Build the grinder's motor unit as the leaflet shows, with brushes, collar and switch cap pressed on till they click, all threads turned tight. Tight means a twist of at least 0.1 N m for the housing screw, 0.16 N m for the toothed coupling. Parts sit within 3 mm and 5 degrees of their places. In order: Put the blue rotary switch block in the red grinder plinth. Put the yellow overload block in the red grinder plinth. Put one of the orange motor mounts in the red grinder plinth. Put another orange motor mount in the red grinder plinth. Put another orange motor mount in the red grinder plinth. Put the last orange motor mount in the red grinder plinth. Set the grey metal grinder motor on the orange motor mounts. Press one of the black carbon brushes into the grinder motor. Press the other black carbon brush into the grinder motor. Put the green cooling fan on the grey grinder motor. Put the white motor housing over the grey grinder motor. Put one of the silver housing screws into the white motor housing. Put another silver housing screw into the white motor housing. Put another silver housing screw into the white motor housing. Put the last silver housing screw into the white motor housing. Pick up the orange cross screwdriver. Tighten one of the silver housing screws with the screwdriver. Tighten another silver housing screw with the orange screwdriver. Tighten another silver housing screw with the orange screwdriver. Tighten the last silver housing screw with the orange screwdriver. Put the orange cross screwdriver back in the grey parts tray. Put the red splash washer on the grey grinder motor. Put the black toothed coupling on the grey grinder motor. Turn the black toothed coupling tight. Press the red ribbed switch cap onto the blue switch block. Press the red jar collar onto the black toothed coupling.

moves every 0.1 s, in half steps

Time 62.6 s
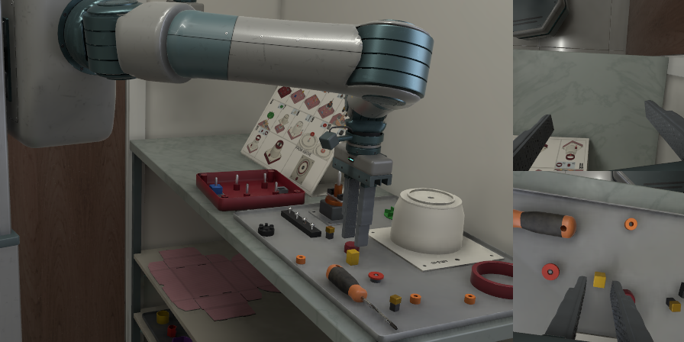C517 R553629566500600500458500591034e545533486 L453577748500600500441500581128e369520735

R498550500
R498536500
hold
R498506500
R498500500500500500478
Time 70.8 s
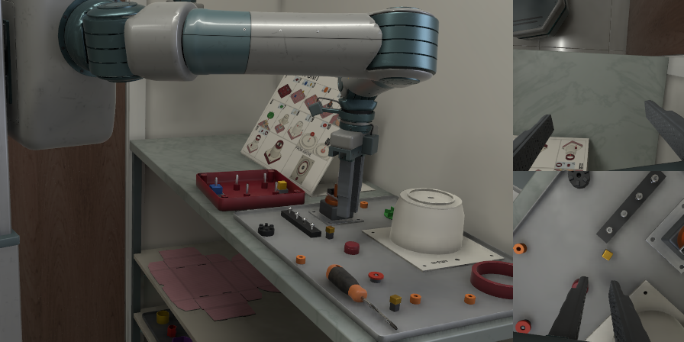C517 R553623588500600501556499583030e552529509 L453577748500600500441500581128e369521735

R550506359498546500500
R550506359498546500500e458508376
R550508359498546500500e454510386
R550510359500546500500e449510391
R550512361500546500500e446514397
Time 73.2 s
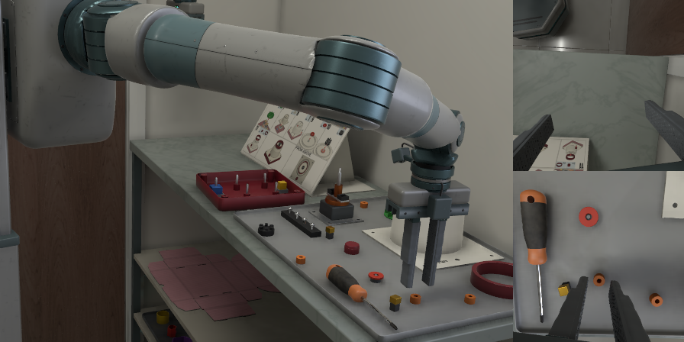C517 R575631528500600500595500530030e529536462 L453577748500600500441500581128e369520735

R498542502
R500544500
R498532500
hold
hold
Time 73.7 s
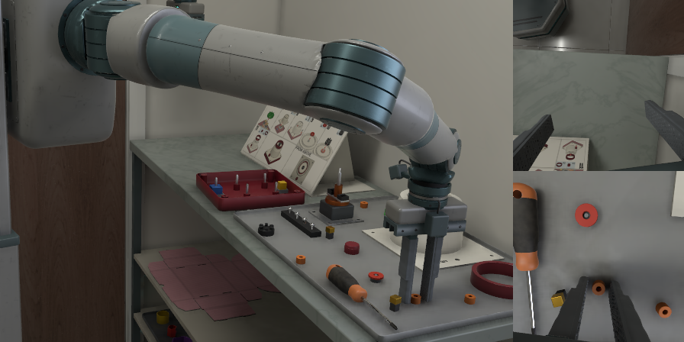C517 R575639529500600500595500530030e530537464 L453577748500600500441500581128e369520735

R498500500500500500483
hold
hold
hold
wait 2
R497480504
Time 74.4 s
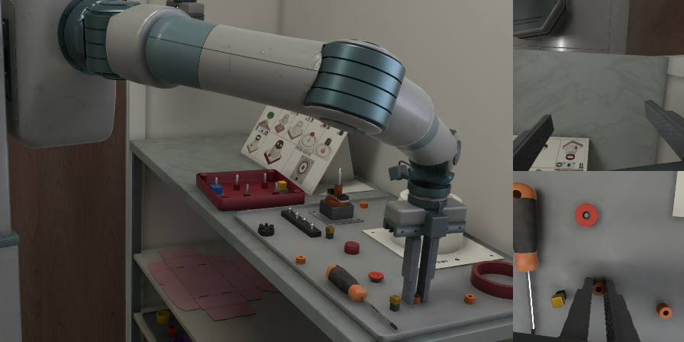C517 R575639529500600500595500530016e531537464 L453577748500600500441500581128e369520735

R494464513
R481450539
R467448567e523482529 Le504502501
R456452596e538482550
R448458615e549480568
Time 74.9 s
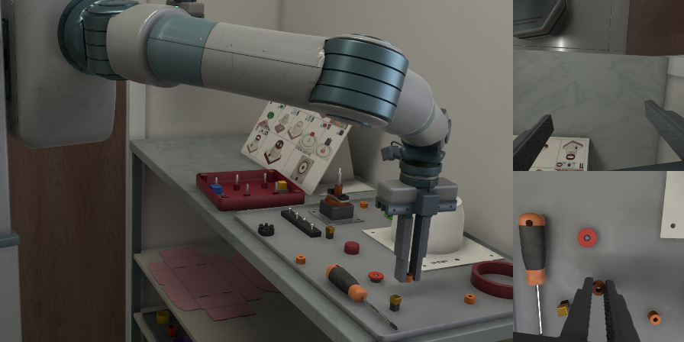C517 R571631537501600500595499530016e533535466 L453577747500600500441500581128e369520735

R442468626e554478581
R440472629e558482594
R439476631e557484600
R439478631e555484608
R439482633
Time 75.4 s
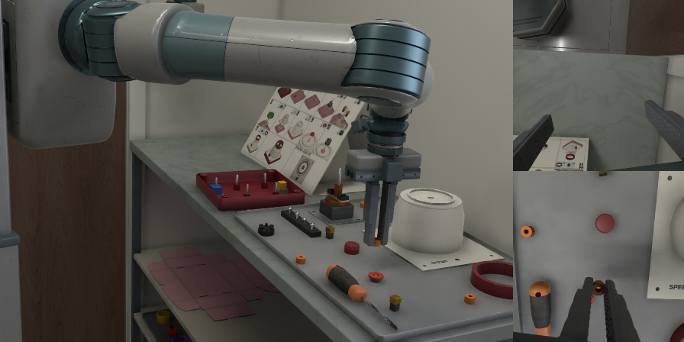C517 R561626563500600500595500530016e543532484 L453577748500600500441500581128e369521735

R439484633
R439488633
R439488633
R439490633e533492640
R441490634e526492645
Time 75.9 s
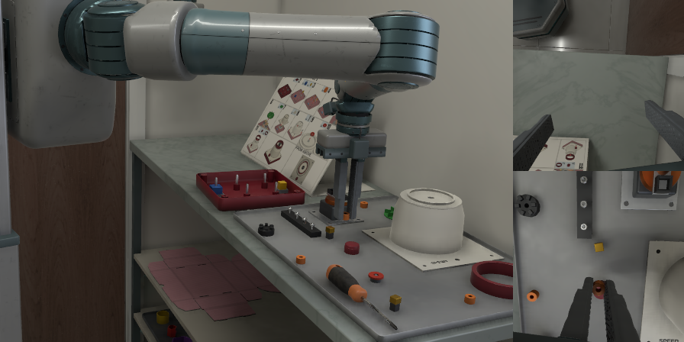C517 R549623589500600499595500530016e552530508 L453577748500600500441500581128e369520735

R441492634e518492644
R439492633 Le506496499
R439494631
R439494633
R439498631
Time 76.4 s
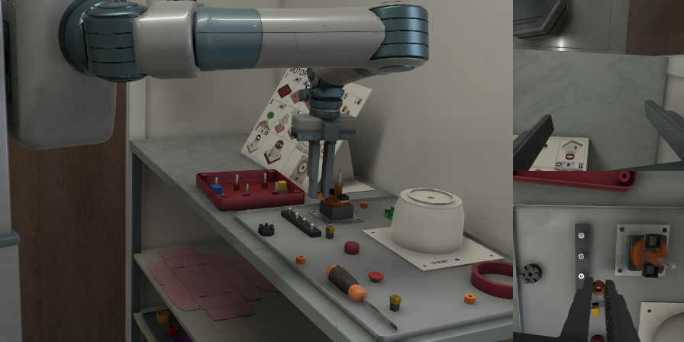C517 R538622616500600499595500530016e555528537 L453577748500600500441500581128e369520735

R441498634
R441500632
R439502631
R439506631
R442508628e453516636
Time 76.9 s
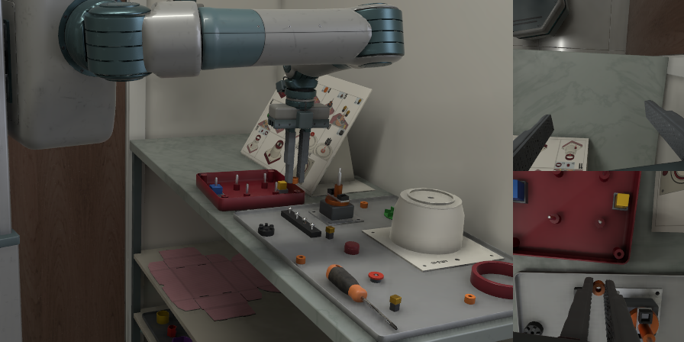C517 R527623642500600499595500530016e550531564 L453577748500600500441500581128e369520735

R448516615
R456520594
R471516560
R484508530
hold
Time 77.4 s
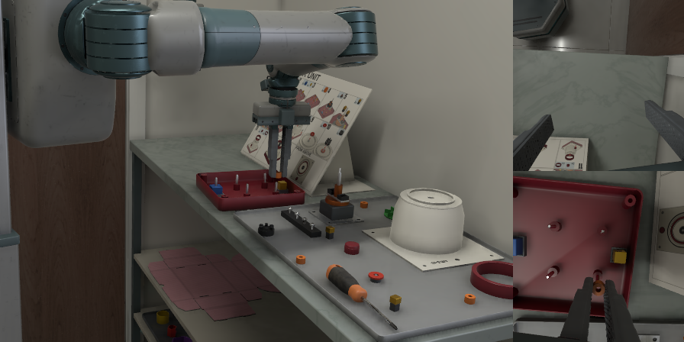C517 R519626660500600500595500530016e543534582 L453577748500600500441500581128e369519735

hold
hold
hold
hold
hold
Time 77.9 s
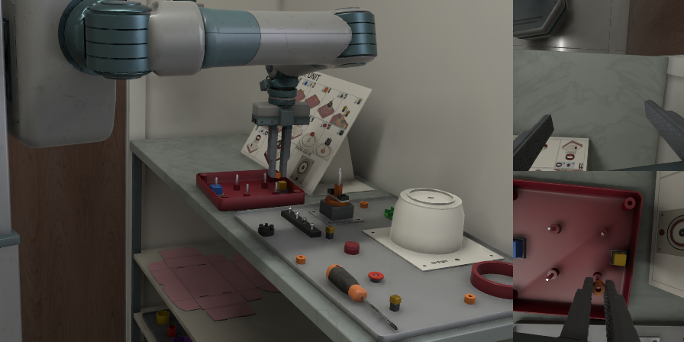C517 R519626660500600500595500530016e543534582 L453577748500600500441500581128e369519735

R501498496
R501498494
hold
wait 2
R500500498
R499502496
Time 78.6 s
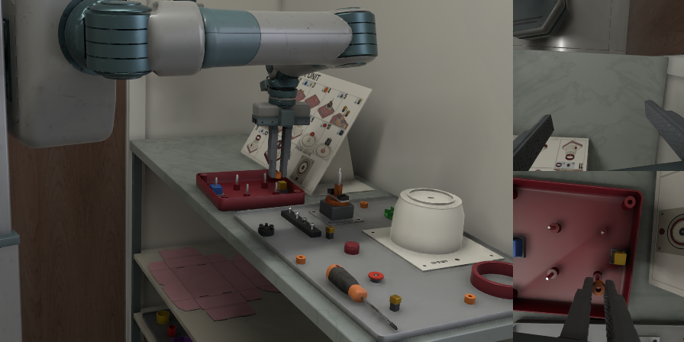C517 R519626660500600500595500530016e543534582 L453577748500600500441500581128e369519735

R497506495
R497510495
R499512496
R498514498
R500514498
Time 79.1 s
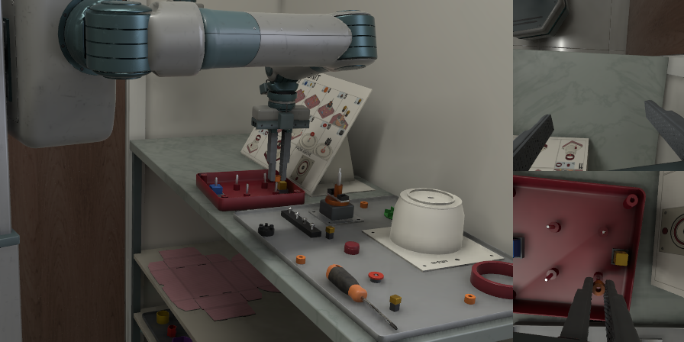C517 R519628660500600500595500530016e543536582 L453577748500600500441500581128e369519735

R498514498
R498514498
R499514496
R500514498
R500514498
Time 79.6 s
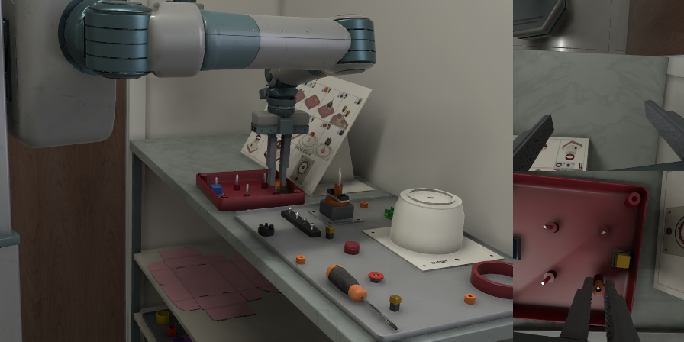C517 R519631660500600500595500530016e543538582 L453577748500600500441500581128e369519735

R500514498
R499514496
R499514496
R501510496
R500506498
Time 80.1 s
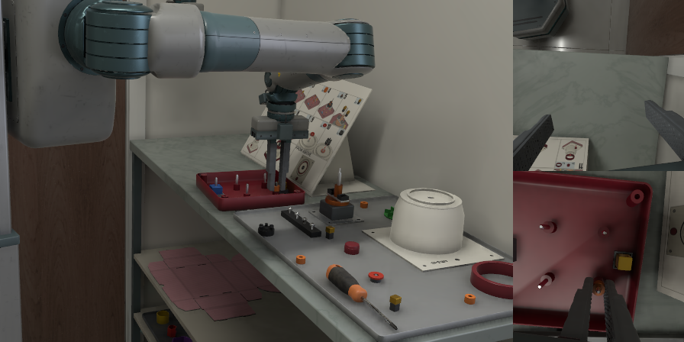C517 R519634660500600500595500530016e542540582 L453577748500600500441500581128e369519735

R500502498500500500510
hold
hold
hold
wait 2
R499478496
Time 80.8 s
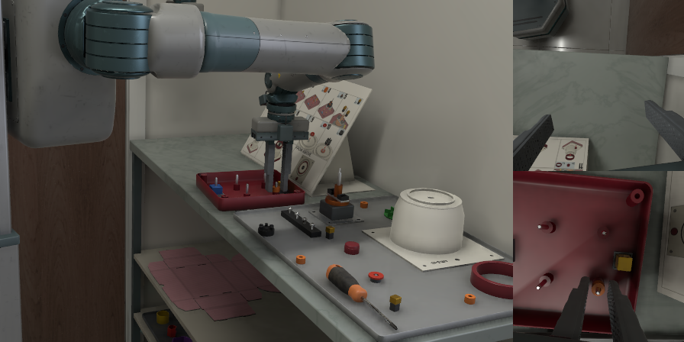C517 R519635660500600500595500530026e542540583 L453577748500600500441500581128e369519735

R501458492
R512438478
R524428458500502500500
R542430428500504500500
R559438401
